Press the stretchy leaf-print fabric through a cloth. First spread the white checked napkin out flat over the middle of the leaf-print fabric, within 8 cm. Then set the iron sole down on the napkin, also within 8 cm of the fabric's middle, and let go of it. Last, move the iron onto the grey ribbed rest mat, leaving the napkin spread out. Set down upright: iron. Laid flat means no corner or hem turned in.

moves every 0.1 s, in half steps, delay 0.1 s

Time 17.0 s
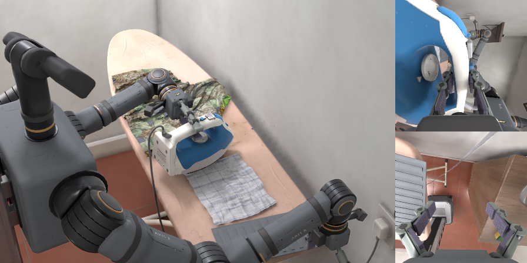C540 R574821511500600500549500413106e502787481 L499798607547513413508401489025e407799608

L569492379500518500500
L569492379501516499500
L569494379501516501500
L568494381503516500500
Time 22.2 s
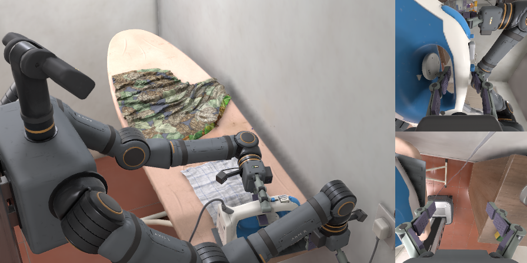C540 R574821510500600500549500413106e502787481 L539807541516514402504401487047e452783575

hold
hold
hold
hold
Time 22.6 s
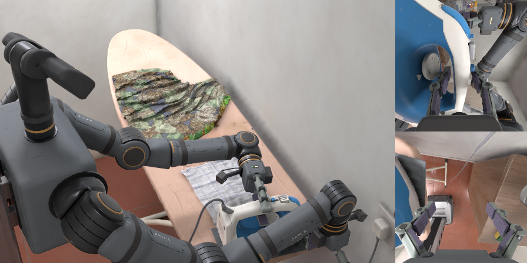C540 R574821510500600500549500413106e502787481 L539807541516514402504401487047e452783575

hold
hold
hold
hold
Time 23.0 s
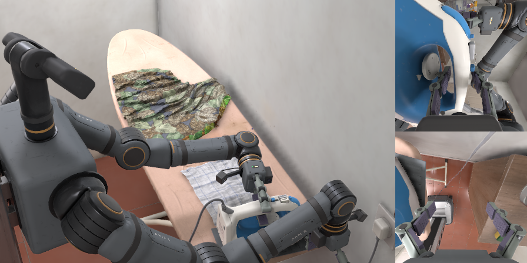C540 R574821510500600500549500413106e502787481 L539807541516514402504401487047e452783575

hold
L490494515
L484492532
L478488549
L474488559
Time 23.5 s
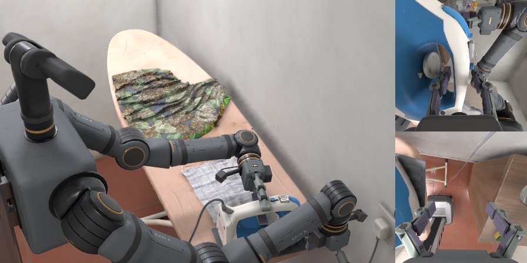C540 R575821510500600500549500413106e502787481 L538807544516514402504401487047e451784577

L469486566501500499500
L465490573503500497500
L459496573513502493500
L455506569526502489497
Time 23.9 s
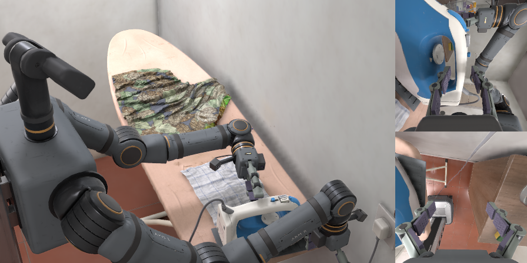C540 R574821510500600500549500413106e502787481 L534805555516515402503401485047e448787582

L451512562536504485500
L450518555543504484496
L448520553544502482500
L448522553544502482500
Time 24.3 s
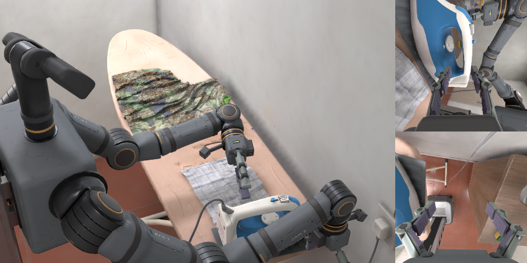C540 R574821510500600500549500413106e502787481 L526808565517533407495406466043e442793583

L450520555543500481500
L450520555543500481497
L450520555543500481500
L450520555543498481500
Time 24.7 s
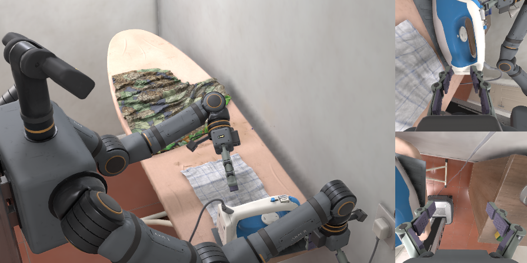C540 R574821510500600500549500413106e502787481 L518811574522553418486418444040e434799584

L453520555543498481500
L453520555543498484497
L453520555544500485500
L451520556544500488500
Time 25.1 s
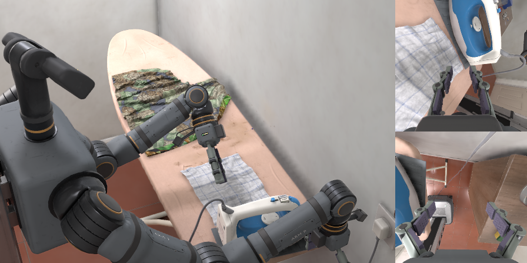C540 R574821510500600500549500413106e502787481 L511815583530568433479437426037e425804584

L451520556545502489500
L451520556545502492497
L451520553547504494500
L450520555548504495500
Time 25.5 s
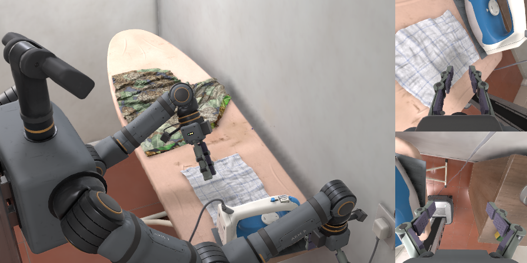C540 R574821510500600500549500413106e502787481 L503819593534581453475459412034e418807584

L451520556547506496500
L453520555545506498500
L455518552541506499500
L461514543537506500497
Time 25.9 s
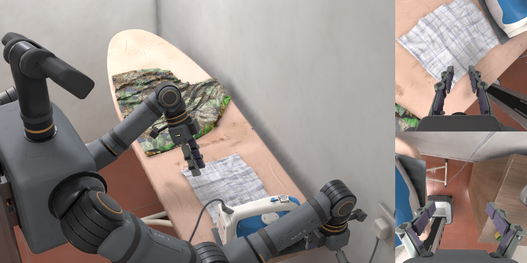C540 R574821510500600500549500413106e502787481 L495822602535590474471484405034e410809583

L473508529525504500500
hold
hold
hold
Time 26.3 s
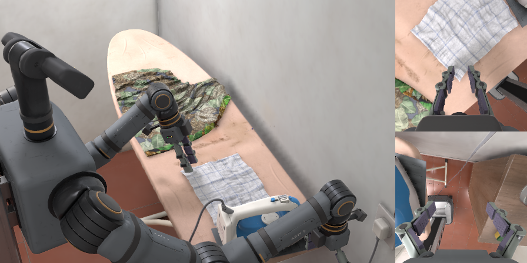C540 R574821510500600500549500413106e502787481 L491824607535593486469497405031e408810582

hold
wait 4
L501502499
hold
hold
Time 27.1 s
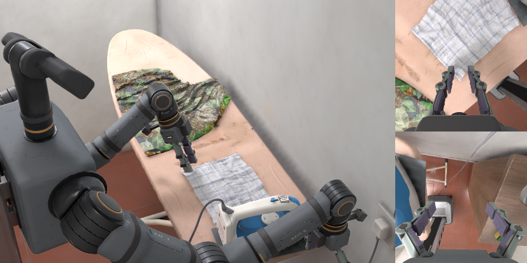C540 R574821510500600500549500413106e502787481 L491824607534593486469497405031e408810582

hold
hold
L503510500504502507500
L506520500508506511500
L507530499511508517500
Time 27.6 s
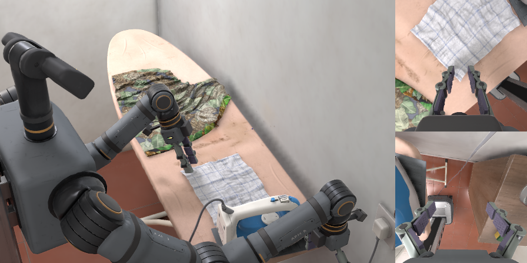C540 R574821510500600500549500413106e502787481 L492825607533594487469498405031e410810580

L506532497510508516500
L503528497
L499524499504502504500
L497514500
